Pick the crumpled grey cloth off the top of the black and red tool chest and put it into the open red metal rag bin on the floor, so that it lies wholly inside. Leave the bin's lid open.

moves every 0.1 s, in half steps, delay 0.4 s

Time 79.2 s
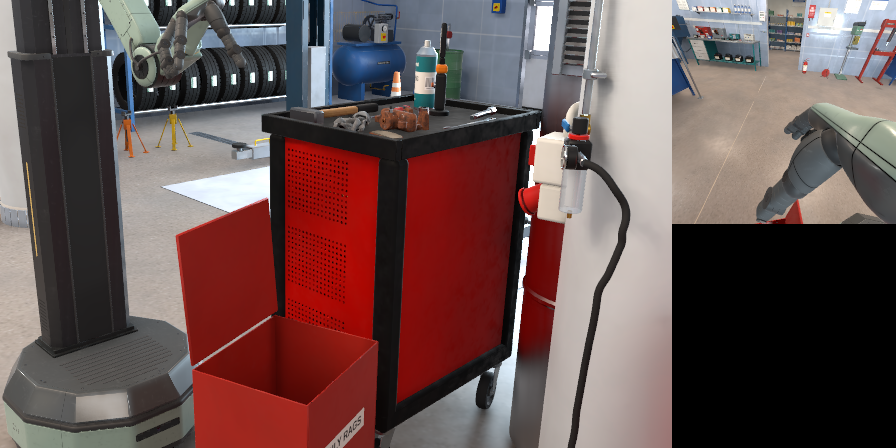C518 R440543621532586459420501440115t519487648i527625649m505626650r484626645e394554705

hold
R509502514495490504500
R524508538485472511500
R537512557478460516500
R543512566475454517500
R544514569473452517500
R542514568473452517500
R542514565473450517500
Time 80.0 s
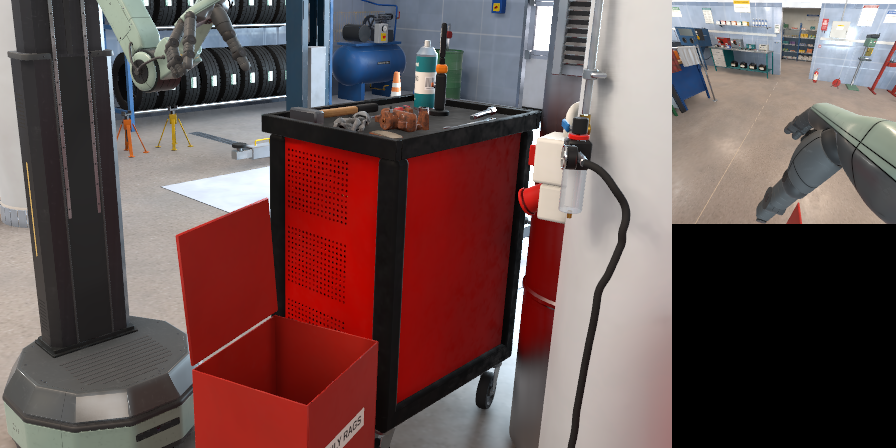C518 R445544628533584457433489427115t519487648i527625649m505626650r484626645e390559713

R542514568473450517500
R542514571473450517500
R541514570474452516500
R540516567472452514500
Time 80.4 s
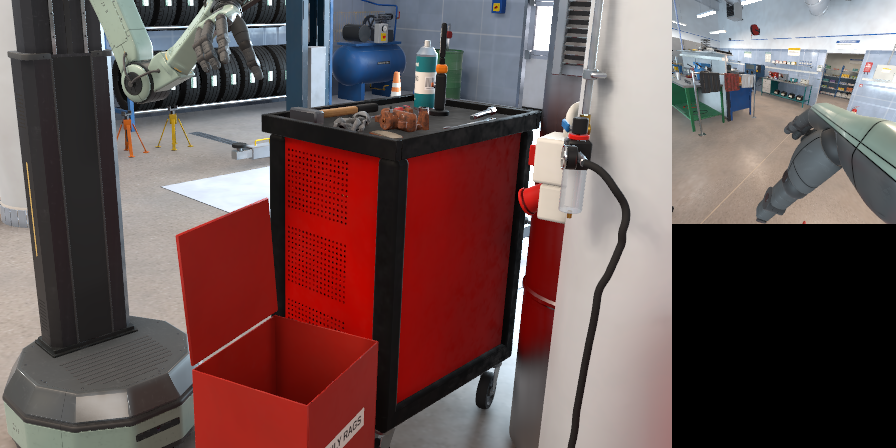C518 R456547645539579453472462412115t519487648i527625649m505626650r484626645e379568726

R540516567471450516500
R539514568473450517500
R538514570474450516500
R540514571474450516500
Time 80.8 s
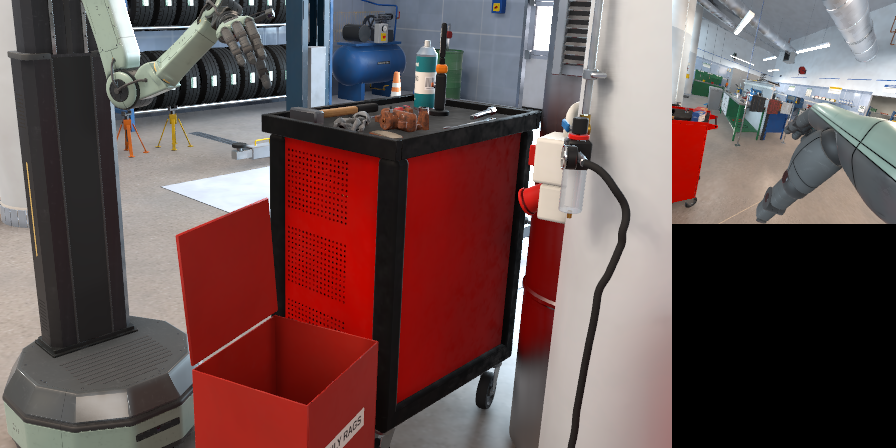C518 R465550659545576452506444417115t519487648i527625649m505626650r484626645e366572735

R538514570472450514500
R536514569472452514500
R533514566475454514500
R532514565475456514500
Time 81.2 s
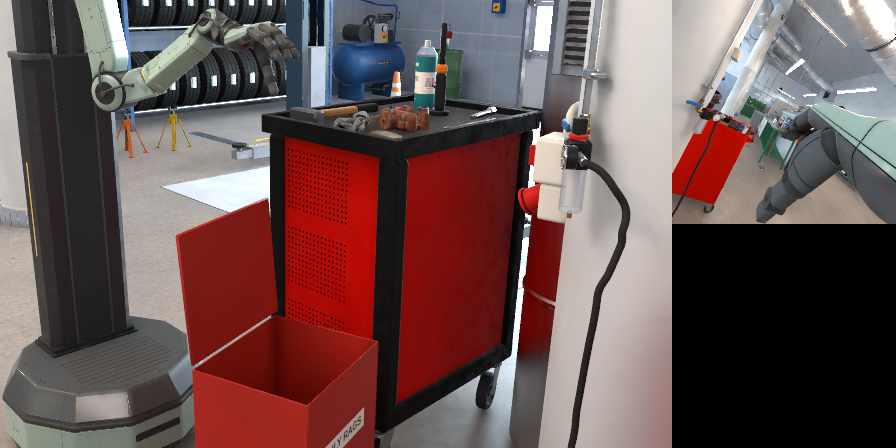C518 R474553675552572455542432440115t519487648i527625649m505626650r484626645e356574739

R530512564475456514500
R528512563476456512500
R528512563476456512500
R527512564476456512500
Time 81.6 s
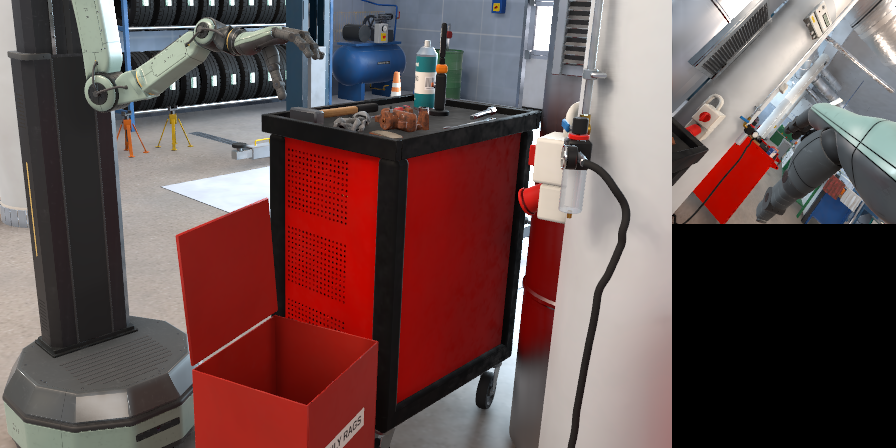C518 R482555690559570459566429475115t519487648i527625649m505626650r484626645e352575740

R528512570475454514500
R529514576472452514500
R529516578471452513500
R528518577472450514500
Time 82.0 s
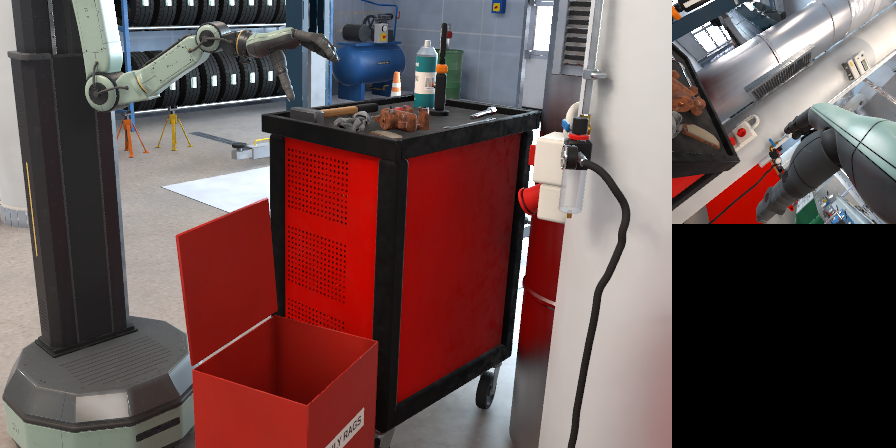C518 R488558705564568465575435512115t519487648i527625649m505626650r484626645e354575740

R529520576472450514500
R529522576469452515500
R528526573469452515500
R530530571469452515500
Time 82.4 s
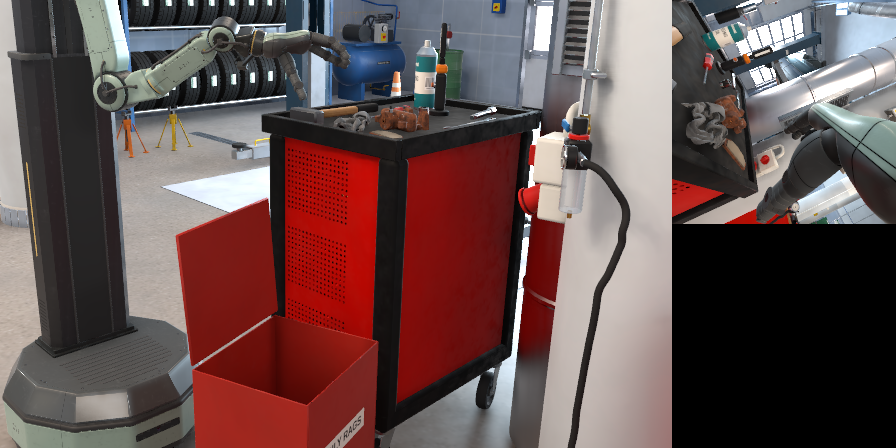C518 R494562722568568473570451552115t519487648i527625649m505626650r484626645e361574738

R527534564473456513500
R523538554475460511500
R518536540479468509500
R513532527485476507500
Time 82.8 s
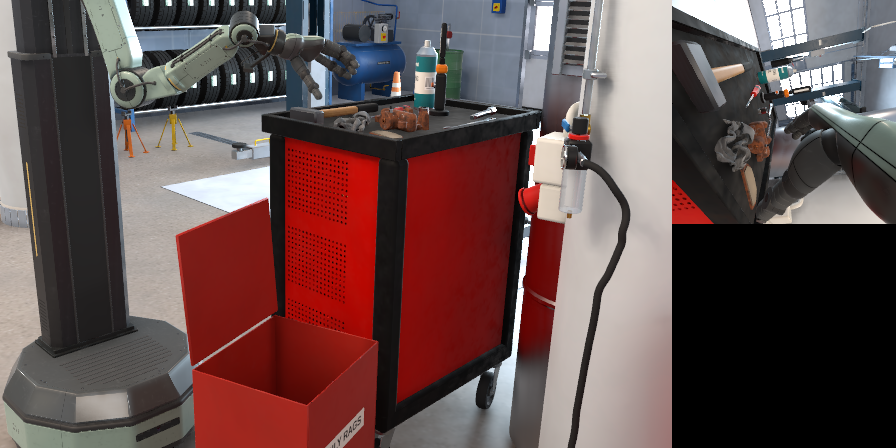C518 R501567739569569480549475584115t519487648i527625649m505626650r484626645e374571737

R507520515492486504500
hold
hold
hold
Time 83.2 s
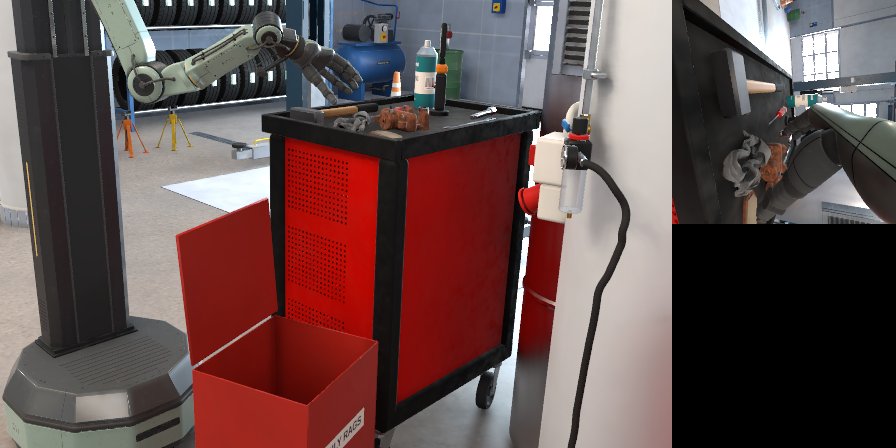C518 R505576749569571485527493596115t519487648i527625649m505626650r484626645e383568737

hold
R518518496
R534538490501500498500
R533546489
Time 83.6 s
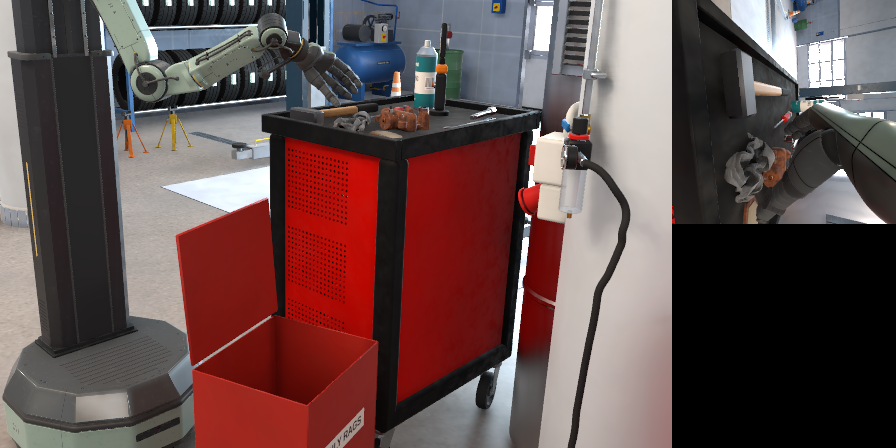C518 R505576749569571486526494597115t519487648i527625649m505626650r484626645e383567737

R521546491
R511540495
R503536500
R500534500
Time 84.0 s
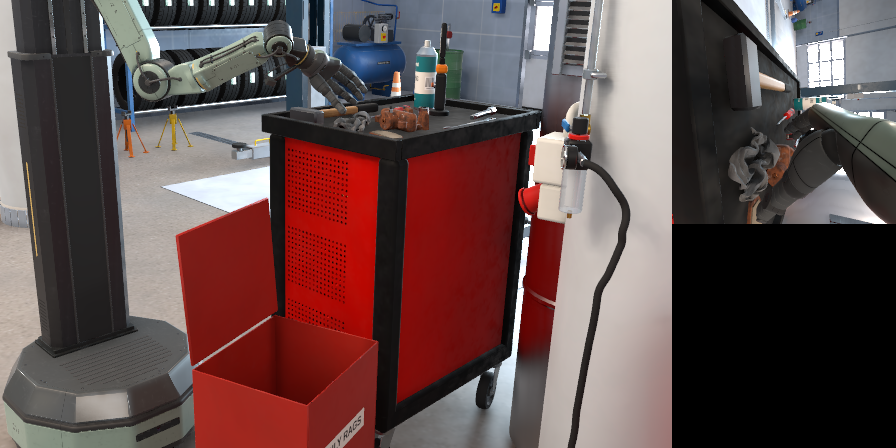C518 R511585748569571487525493596115t519487648i527625649m505626650r484626645e386566737

R500530500
R498516499
hold
R500502500
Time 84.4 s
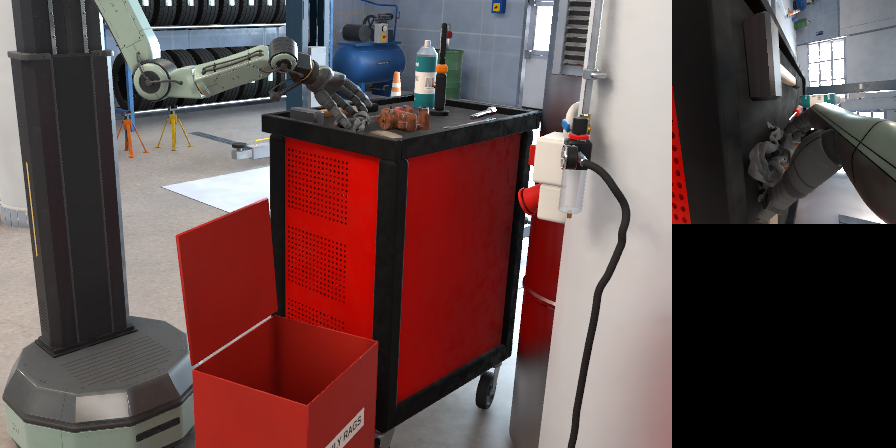C518 R512592747569571487525493596115t519487648i527625649m505626650r484626645e385566737

R500502500t501501501i500498501m500498500r500498500
Rt501505501i500495501m500495500r500495500
Rm500495500r500495500
Rt502508501i500495500m500495500r500495500
Rt502508501i500496500m500495500r500495500
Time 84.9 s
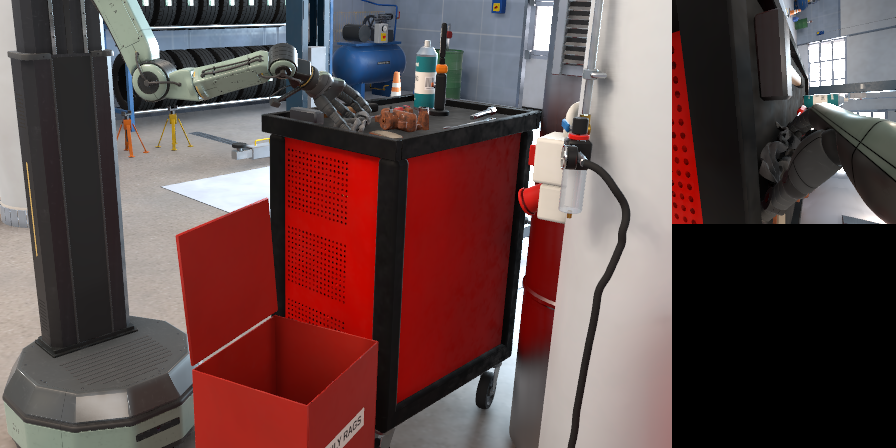C518 R512594747569571486525494596115t518487647i527625649m505626650r484626645e385567737

Rt502507501i500496500m500495500r500495500
Rt502507501i500496500m500495500r500495500
Rt502506501i500495500m500495500r500495500
Rt502501501i500501500m500495500r500495500
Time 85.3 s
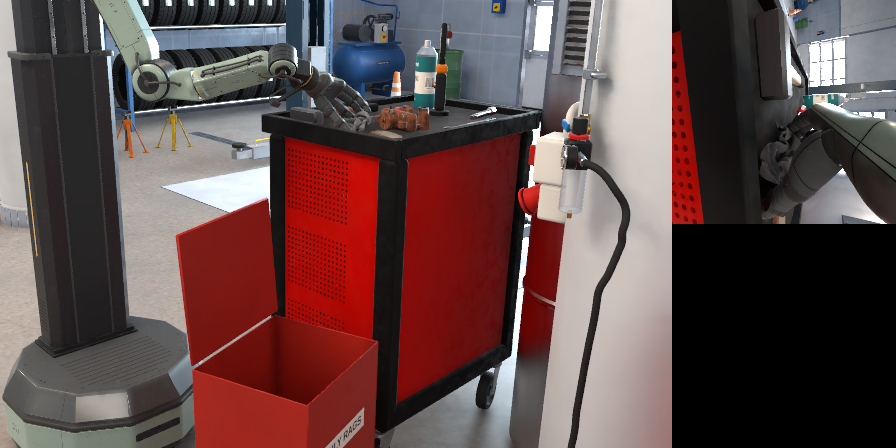C518 R512594747569571486526494596108t517492648i527618650m505620650r484620645e385567737

Rm500495500r500495500
Rt503502500i500499500m499500500r500496500
Rt503514501i500490501m500497500
Rt503528501i500484501m500494500
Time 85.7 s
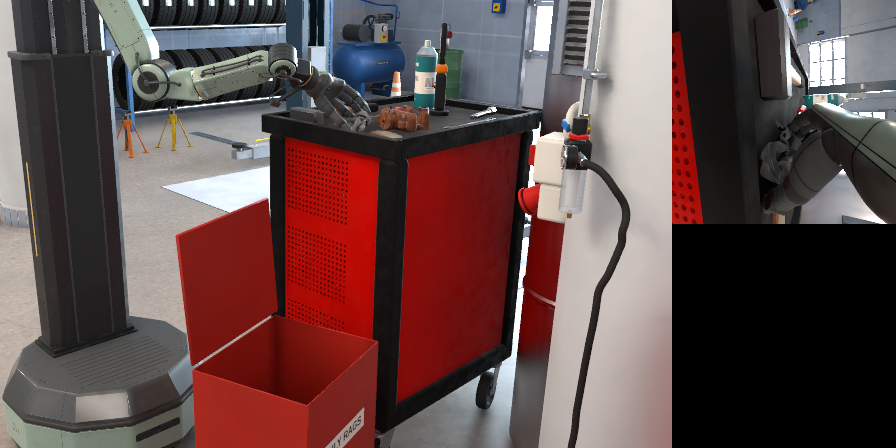C518 R512594747569571486526494596099t517496648i527615650m505613650r484613645e385567737

Rt504536500i500481501m501490499
Rr500494500
Rt504533499i500481501m500488500
Ri500481500r500493500
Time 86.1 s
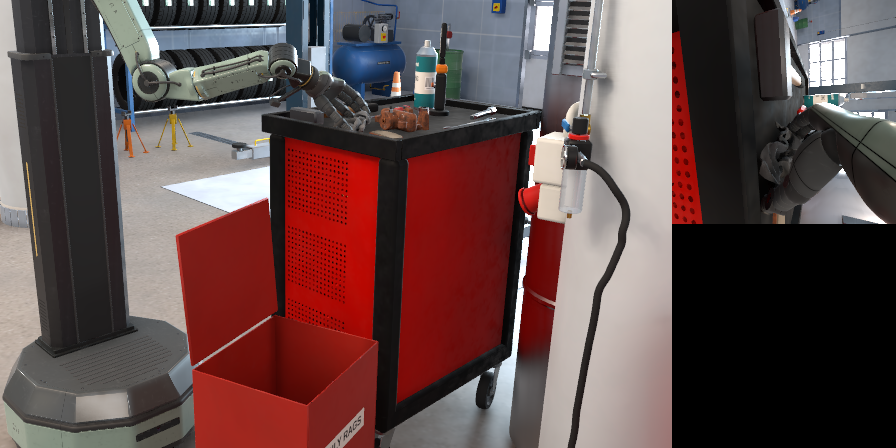C518 R512593747569571486525494597096t517498648i527613650m505612650r484609645e385567737

Rt504531498i500482500m500489499r500493500
Rt504531498i500482500m500489499r500494500
R500500500t504531497i500483500m500489499r500494500
R500476497i501482499m500489499r500494500
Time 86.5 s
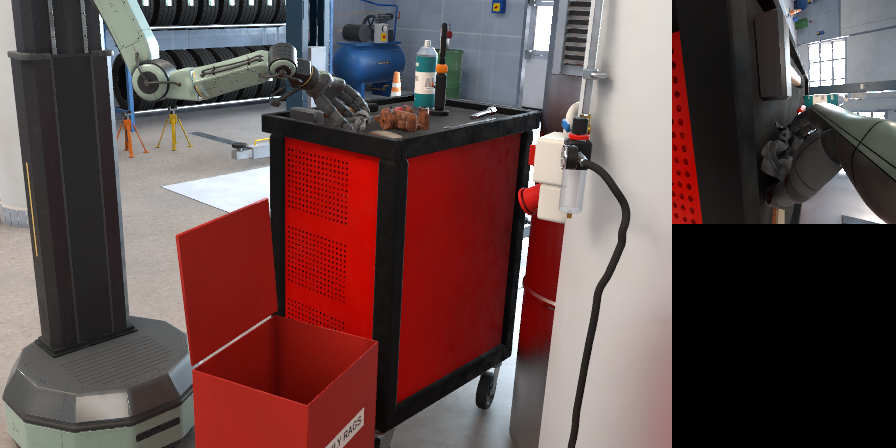C518 R512593747569571486526494596084t517505649i527609650m505608650r484606645e385567737

R498446493t503530496i501482499m500489499r500494500
R493418482503506500500t501529495i501481498m500488498r500494499
R486404472505514496500t501530495i501480498m500488498r500494499
R477410456510526493500t500530495i501480498m500487499r500494499
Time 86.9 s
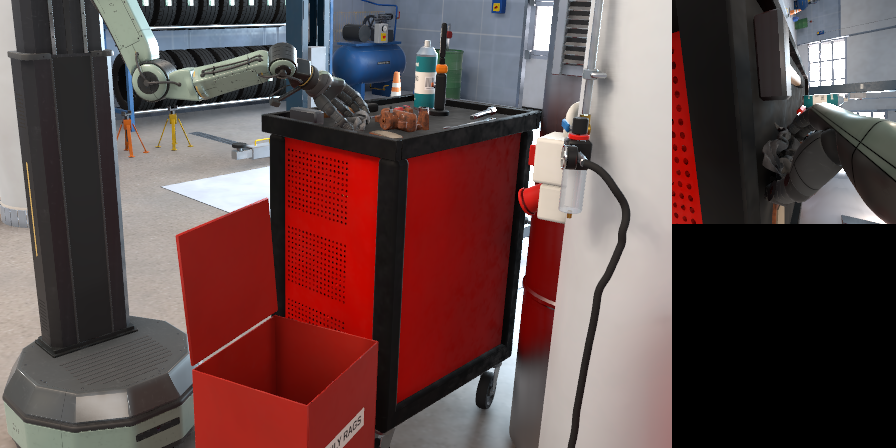C518 R512591747569571486525494597073t519511649i526604650m506603650r484601645e385567737

R471428442516538492500t500529495r500494500
R467456434520546490500m499490499r499494500
R466480431521552488500
R465498430522554487500t501532493i501481497m499487498r500494499
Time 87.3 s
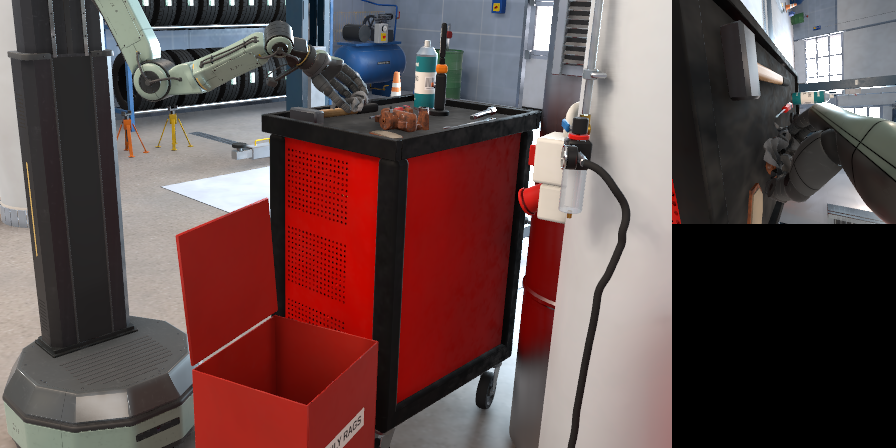C518 R510574742570570483533490594065t519515649i526599650m506599649r485597645e384567735

R466506431522554487500
R466510431519554487500i501481497m500488498r500494499
R466510431519554487500
R469512438518552489500
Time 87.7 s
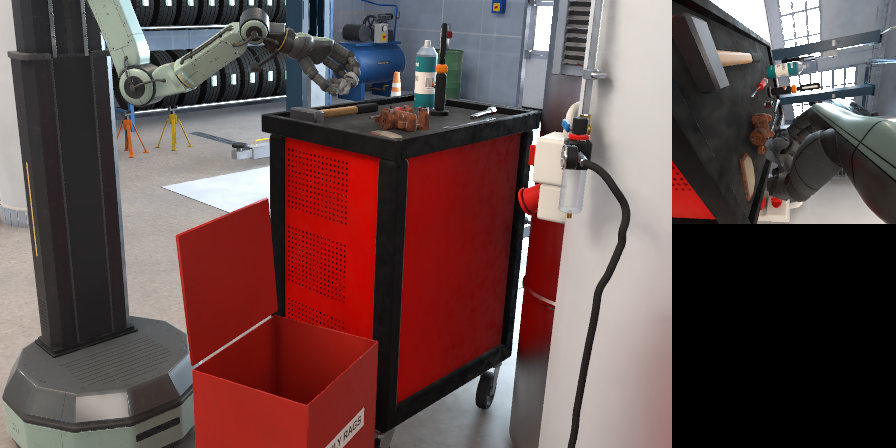C518 R502566727566569470562473574057t518519648i526595650m506595649r484593645e371571736

R471516442517550490500m499491498r500495500
R474520444513548492500
R476524448512546494500
R478526449512546494500t500527494r500494499
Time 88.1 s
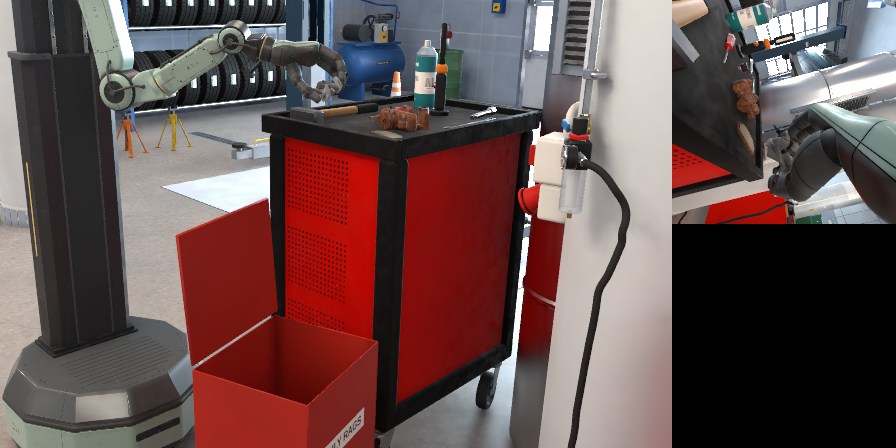C518 R494568711557569456582456538051t518521648i527591649m506591649r484590645e360574739

R478532449511548495500
R479538447510550497500
R479546445511554498500
R479554445512556501500
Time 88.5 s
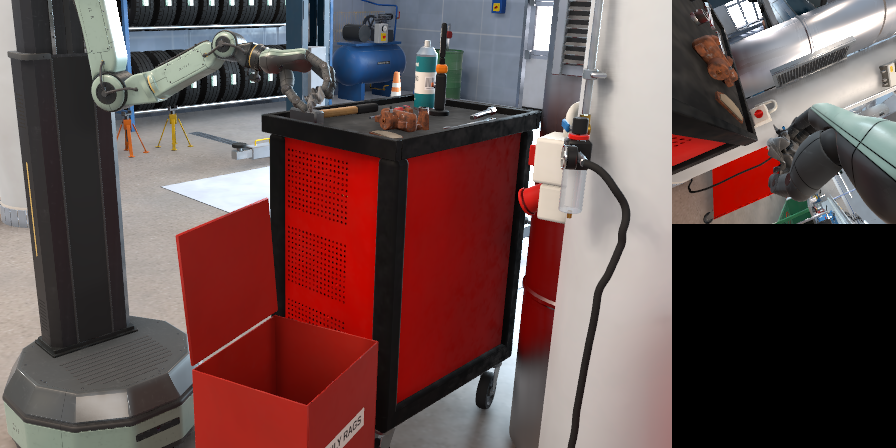C518 R487573697542573446586449497048t518523648i527590649m506590649r484588645e357574740

R480562446510558503500
R480568446509558504500
R482572450509556504500
R483574453508556506500
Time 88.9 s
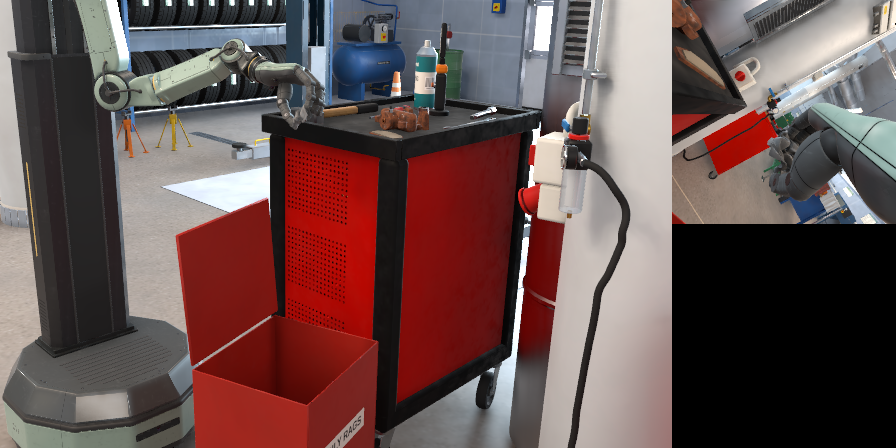C518 R482582686523577441578449463047t517523648i527590649m506589649r484588645e362574740

R486570458507550508500
R490566466507542508500
R490562470505538506500
R492554474506534505500
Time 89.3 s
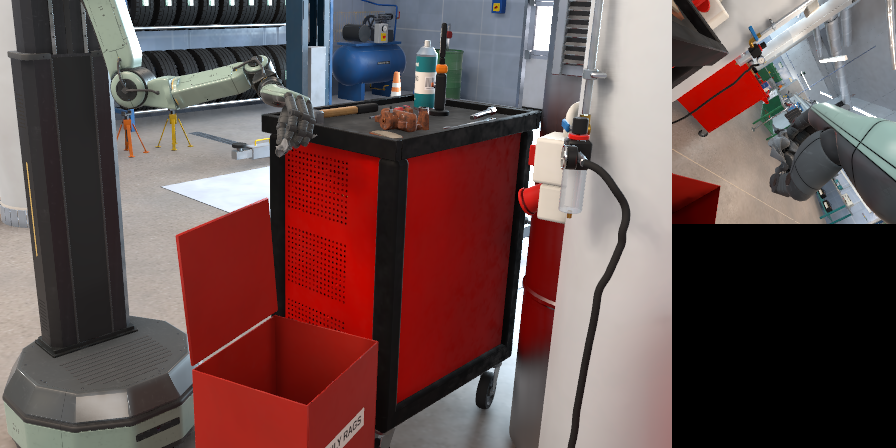C518 R477598674496582444555455430047t516524648i527590649m506589649r484587645e376570738

R494548478506528505500
R493544480505526504500
R494540481505522504500
R496534485505518504500t503526494r500498500
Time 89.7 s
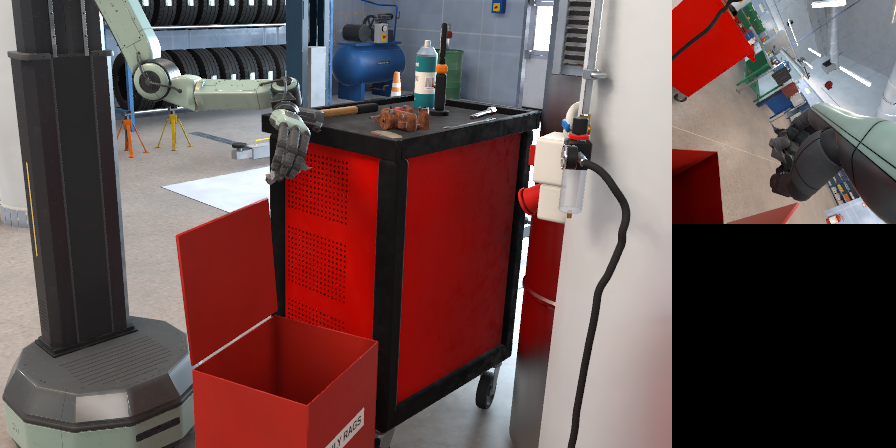C518 R473614666473584454529461412047t516524648i527590649m506589649r484586645e392563734

R497530488503518502500
R496518492502512501500
hold
R498500499t504526494r500499500
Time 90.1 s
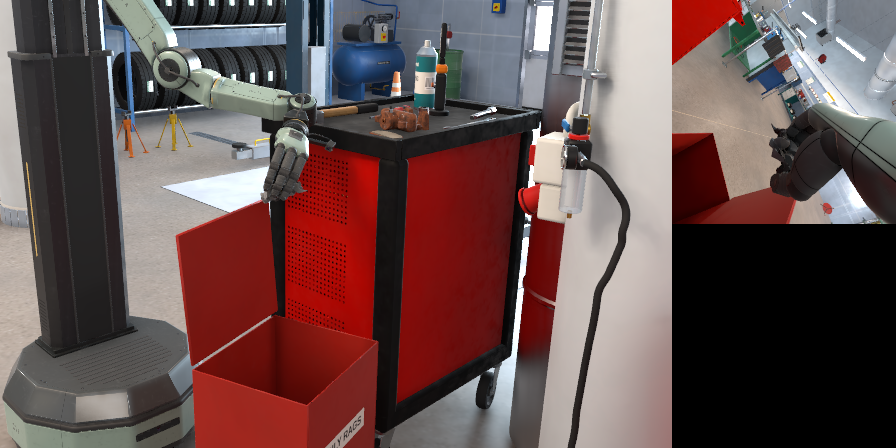C518 R471622663464585461515464408047t516524648i527590649m506589649r484586645e405554730

hold
R500500500
R502504501
R502508501t504530493i500482497m500488498r500495499e502506501
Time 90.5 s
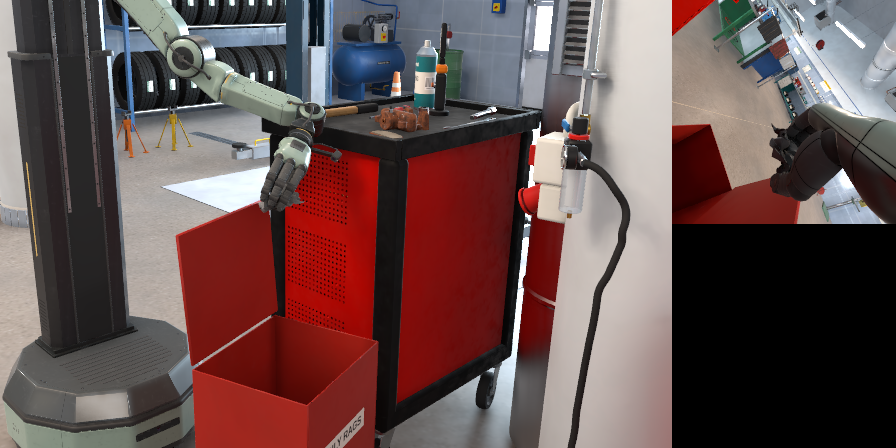C518 R470625662461585465509465407047t516524648i527590649m506589649r484586645e410550728

R500514500e500516500
R498520499e498524499
R500526500e498530499
R500532500e500536500
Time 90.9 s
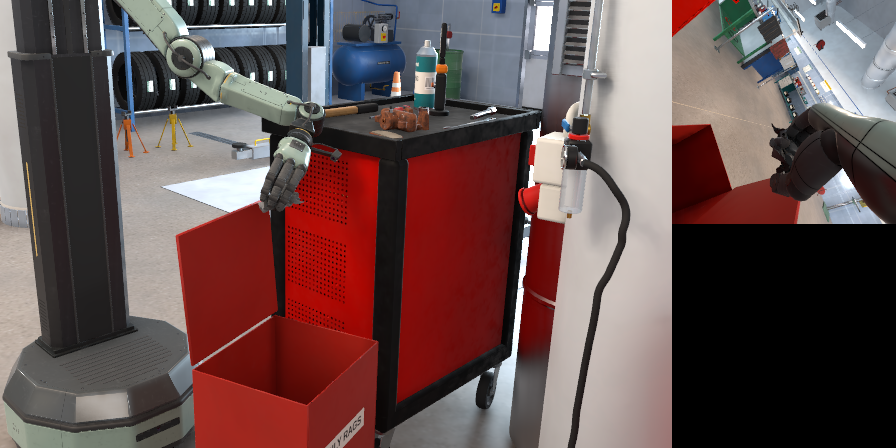C518 R470626662461585465509466407046t516524648i527590649m506589649r484586645e410550728

R500538500e500538500
R500542500e504536498
R500548500e510530497
R500546500e508530499
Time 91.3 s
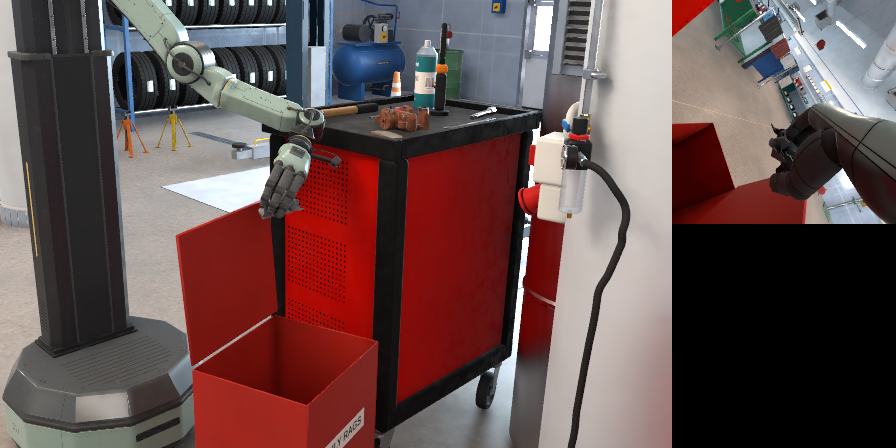C518 R470631662461585465509466407045t517524648i527588650m506587650r484584645e410557728

R500540500e503536500
R500534500e500540500
R500536500e500538500
R500536500e500540500
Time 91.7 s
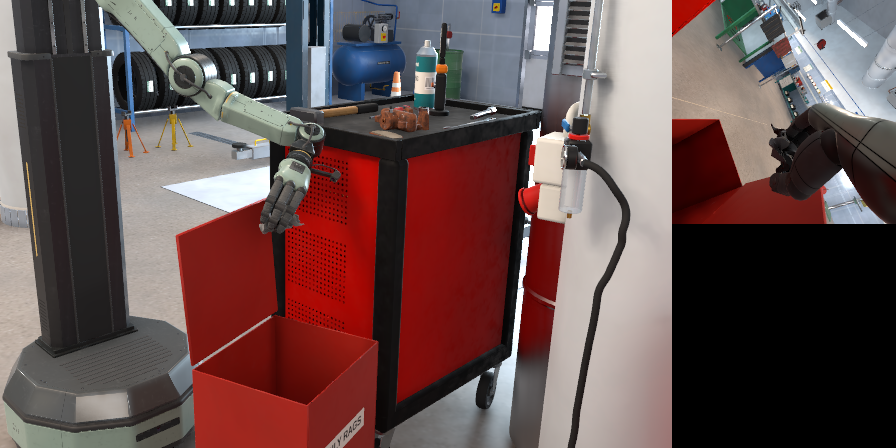C518 R470641662461585465509466407045t517524648i527588650m506587650r484583645e411564728

R500536500e500540500
R500536500e498540499
R500538500e500538500
R500538500e500538500
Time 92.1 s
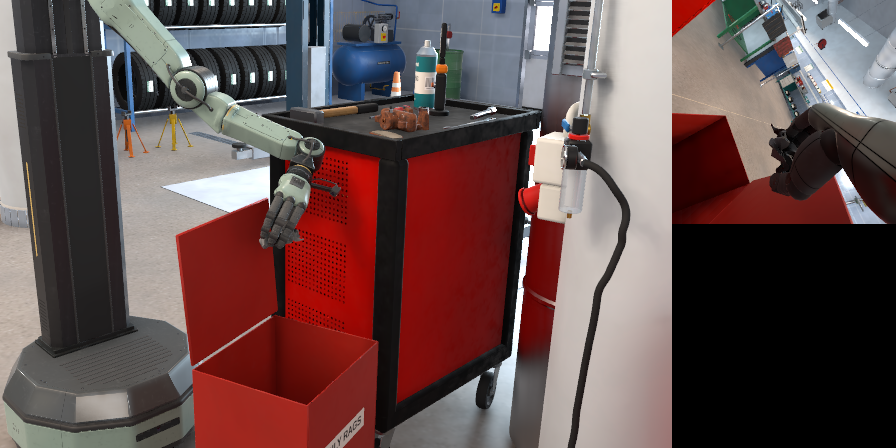C518 R470650662461585465509466407045t517524648i527588650m506587650r484583645e411573728

R500538500e500540500
R500540500e501538498
R500540500e501538498
R500538500e500540500
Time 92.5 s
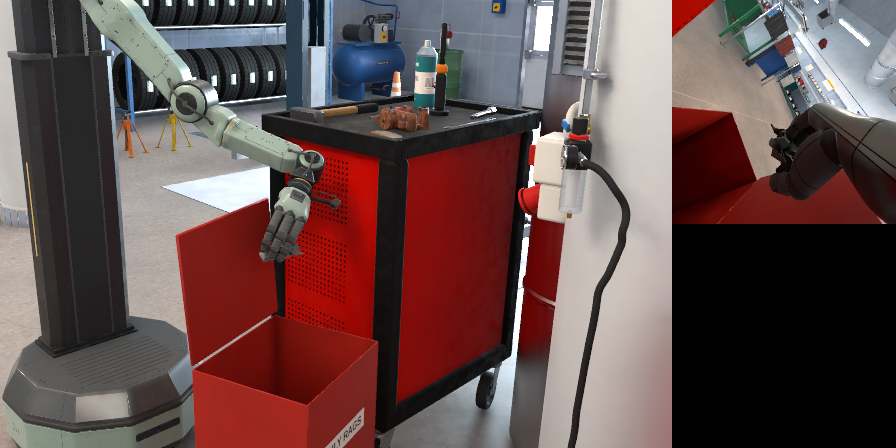C518 R470658662461585465509466407045t517524648i527588650m506587650r484583645e411581728

R500536500e498540499
R500538500e500540500
R500538500e500542500
R500538500t504531492m499491498r501497500e497542500
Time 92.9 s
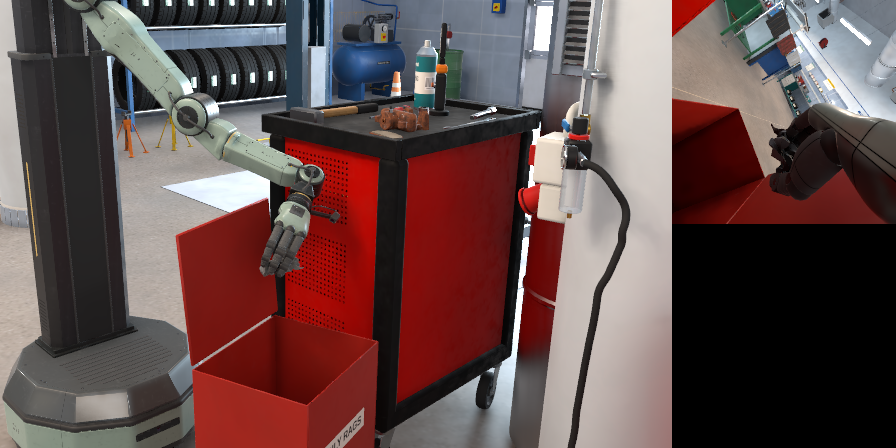C518 R470667662461585465509466407045t517524648i527588650m506587650r484583645e411590728

R500540500e501538498
R500538500e500540500
R500538500r500496499e500540500
R500540500e500540500
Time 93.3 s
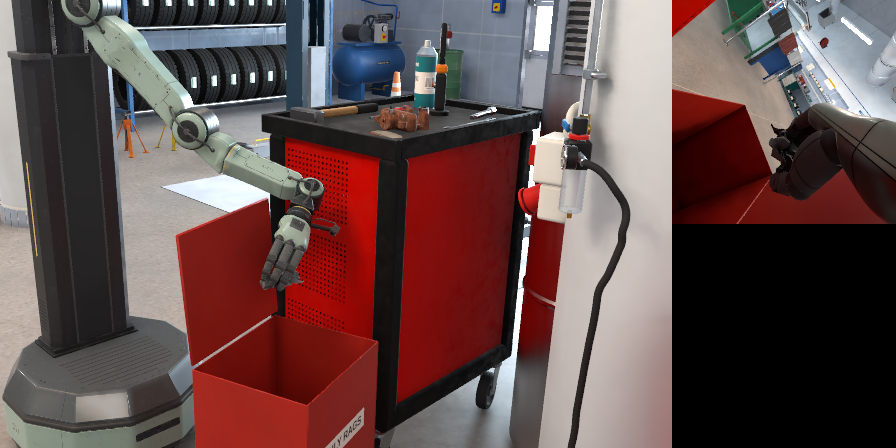C518 R471676662461585465509466407045t517524648i527588650m506587650r484583645e411599728

R500538500e498542499
R500540500e500540500
R500540500e500540500
R500540500e500540500
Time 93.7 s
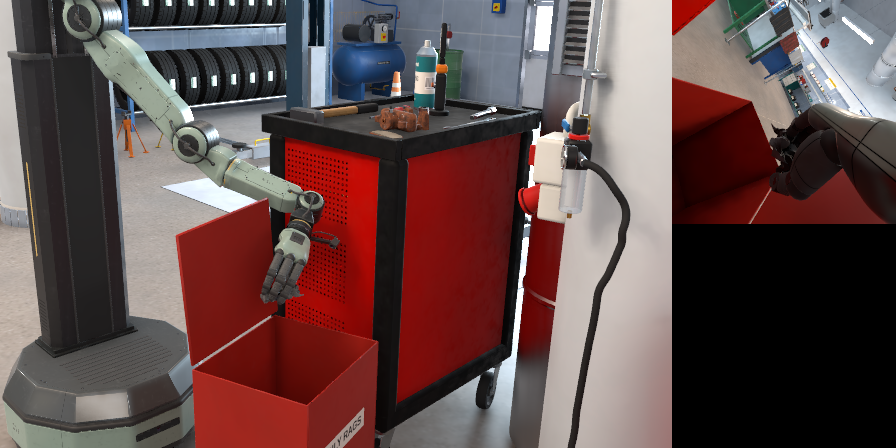C518 R470686662461585465509466407044t517524648i527588650m505587650r484583645e411608728

R500540500e500540500
R500540500e500540500
R500540500e500540500
R500540500e500540500
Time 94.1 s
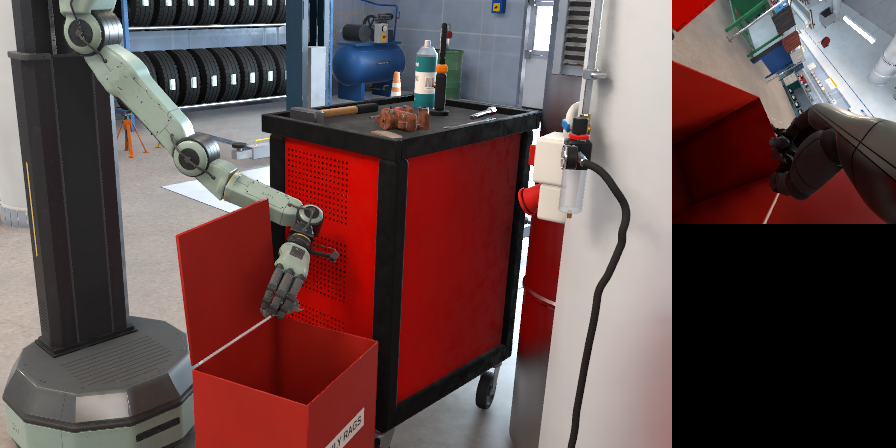C518 R471694662461585465509465407044t517524648i527588650m505587650r484583645e411617728

R500538500e497542500
R500538500e497542500
R500538500e498542499
R500540500e500540500
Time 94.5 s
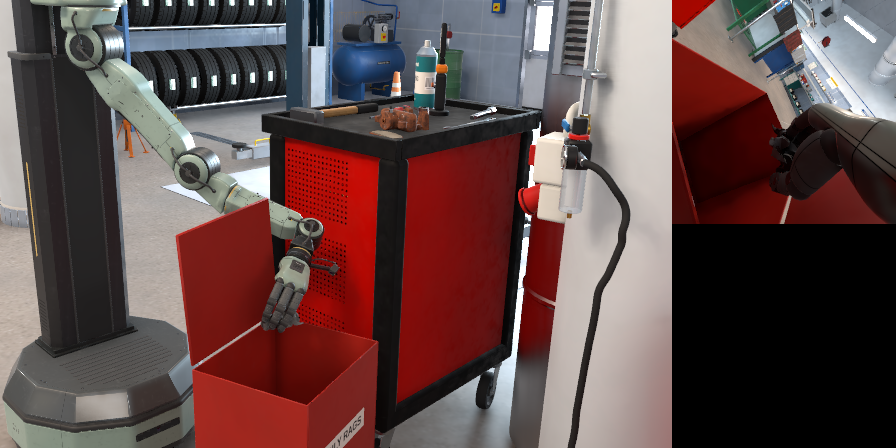C518 R470703662461585465509466407045t517524648i527588650m505587650r484583645e411626728

R500540500e500540500
R500540500e500540500
R500540500e500540500
R500536500e497544500
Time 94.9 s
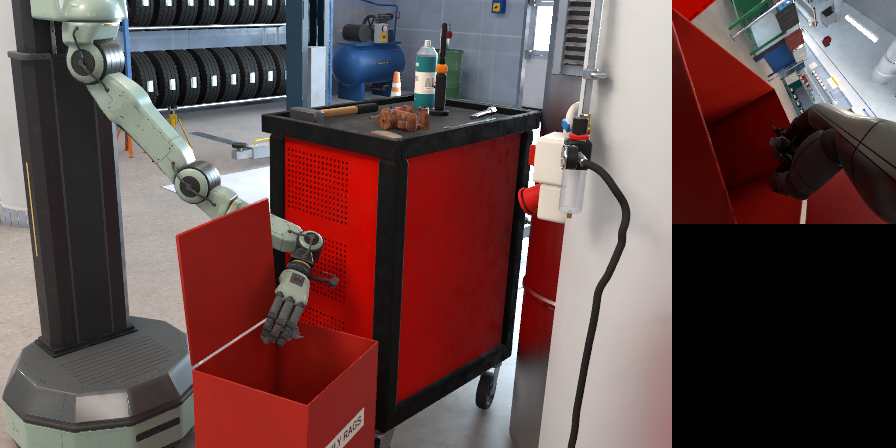C518 R471712662461585465509466407045t517524648i527588650m505587650r484582645e411635728

R500528500e492548501
R498522499e492540501
R498516499e497524500
R500510500e500510500
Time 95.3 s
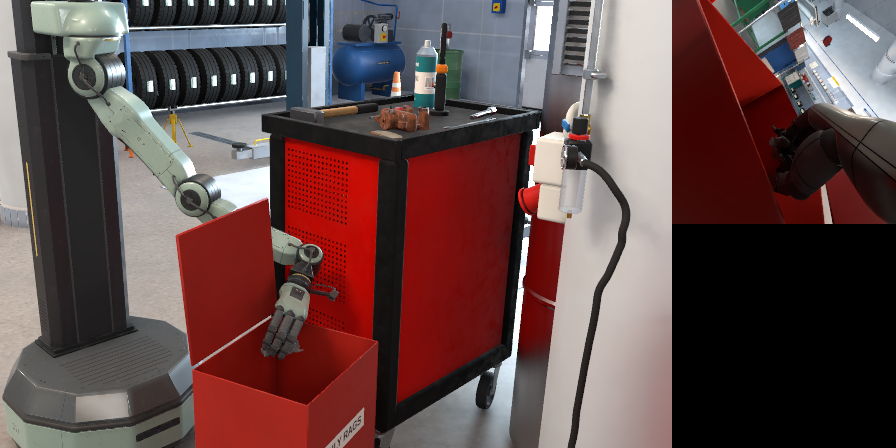C518 R471721662461585465509466407045t517524648i527588650m505587650r484582645e411644728

hold
hold
Rt503529493
Rt501514498i500492499m500496499r500498500
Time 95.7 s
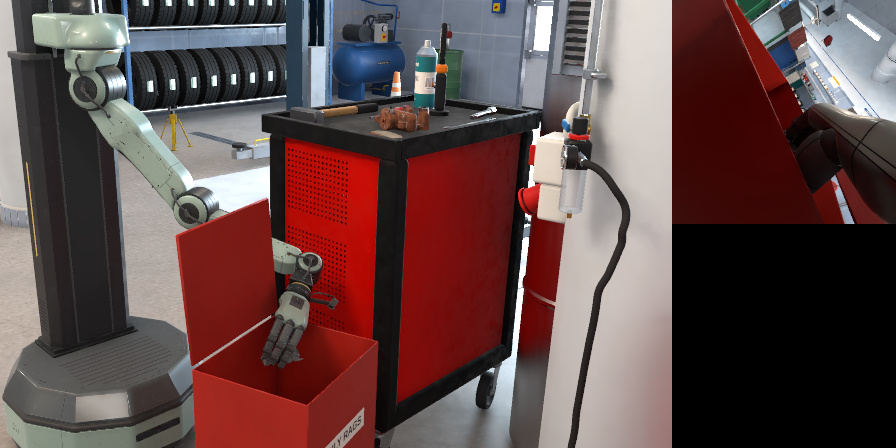C518 R470725661461585465509466407045t517524648i527588650m505587650r484582645e409650728

Rt501500500i500501500m500500501r500501500
Rt500499500m500501500
Ri500501500r500501500
Rt500501500m500501500r500501500
Rt500501500i500501500m500501500r500502500
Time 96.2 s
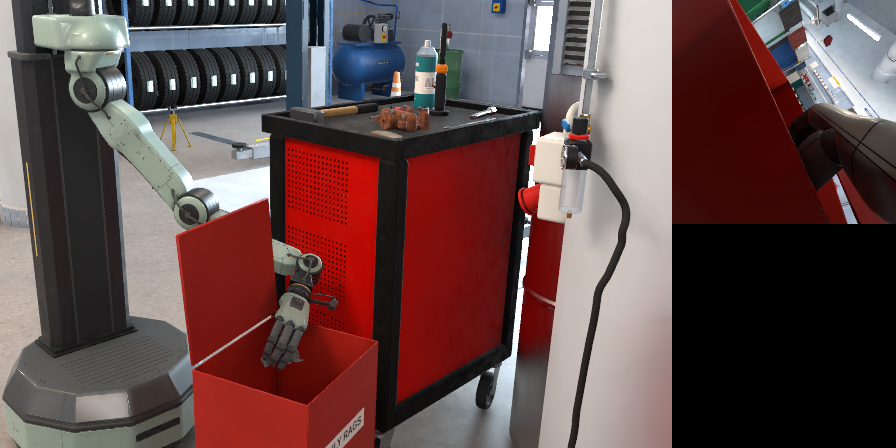C518 R470725661461585465509466407046t517523648i527589650m505587650r484583645e410650728

Rt500497500i500505500m500505500r500507500
Rt501494500i500509500m500509499r500513500
Rt502490500i500513500m500513499r500517500
Rt502489500i500511500m500511500r500515500
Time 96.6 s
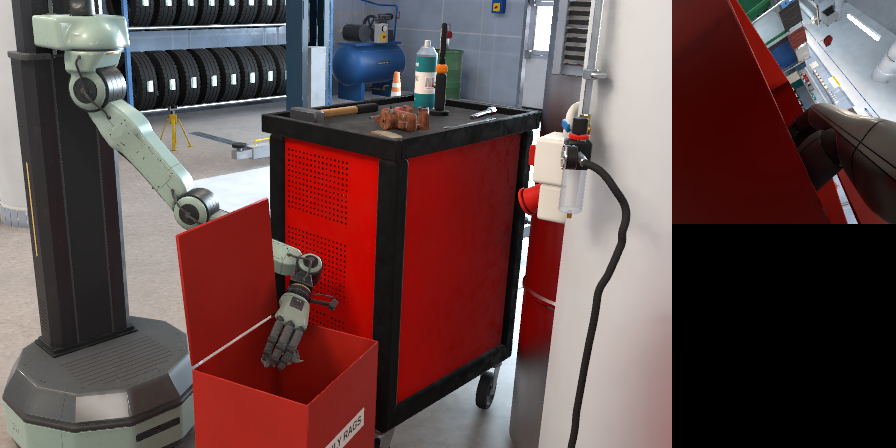C518 R470725661461585465509466407052t517519649i527591650m505590650r484585645e410650728

Rt501493500i500506500m500506500r500508500
Rt500497500i500501500
hold
Ri500501500m500501500r500501500
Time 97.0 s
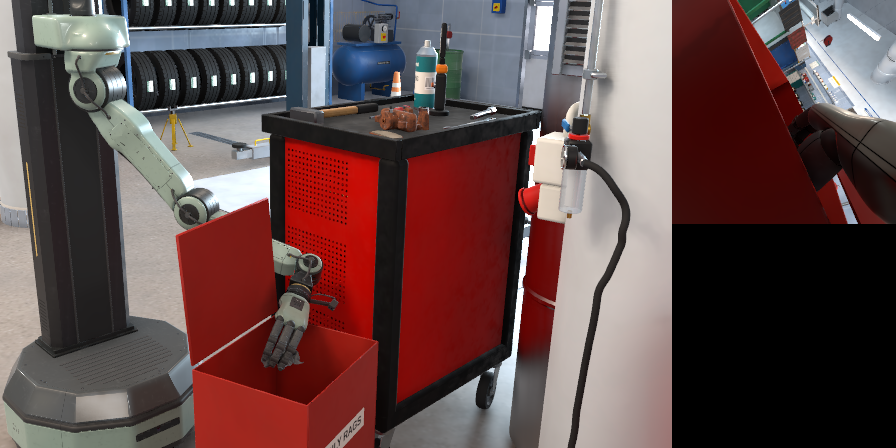C518 R470725661461585465509466407075t519510649i527605650m505603650r484602645e410650728

Rt501497500i500505500m500504500r500505500
Rt501493500i500509500m500508500r500508500
Rt501489500i500510500m500510500r500510500
Rt500489500i500508500m500511500r500511500
Rt500492500i500507500m500509500r500509500
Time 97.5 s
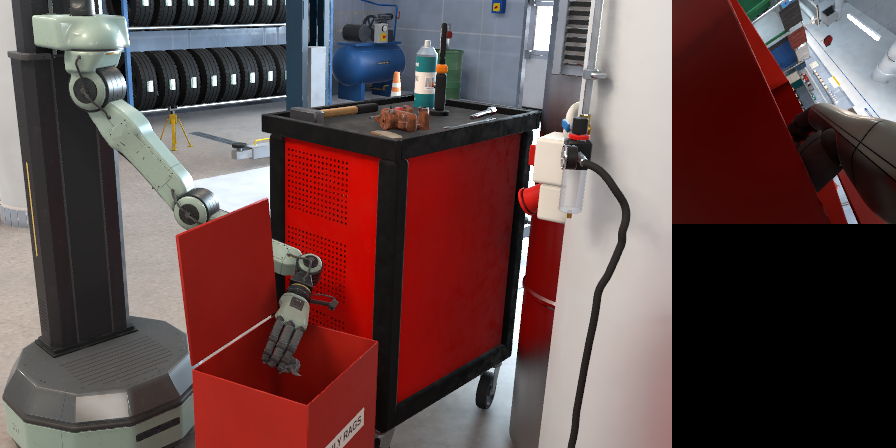C518 R470725661461585465509466407082t519505649i527607650m505606650r484605645e410650728

Ri500503500m500505500
Rt500499500
Rt500499500m500501500r500501500
R500484500t500496499i500504499m500504500r500505500
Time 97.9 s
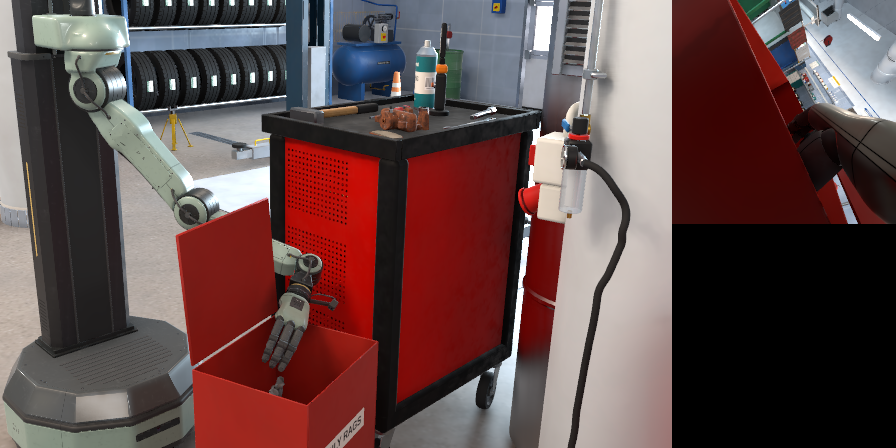C518 R470725661461585465509466407107t520493649i528619650m505618650r484618646e410650728

R500458500498500499500
R499436502498500496500m500503500
R497422500498500496500
R498412499497500498500
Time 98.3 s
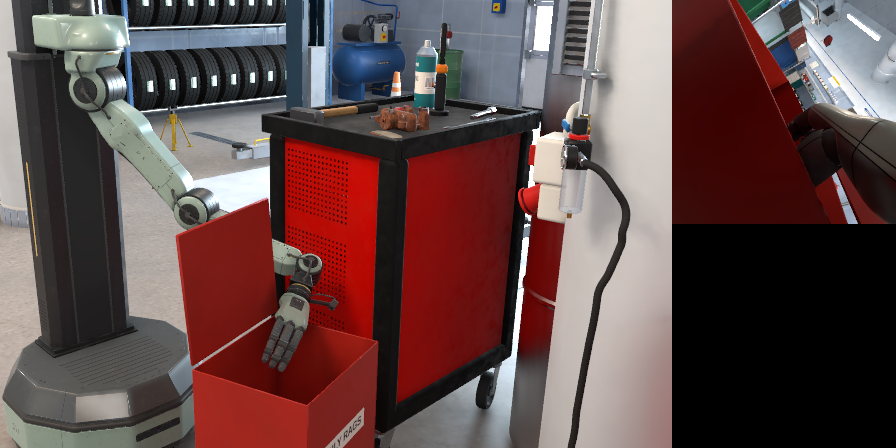C518 R470725661461585465509466407112t520490649i528621650m505622650r483622646e409651728

R498402499496502495500
R499396502495502494500
R497394500493500492500
R497394500491500491500
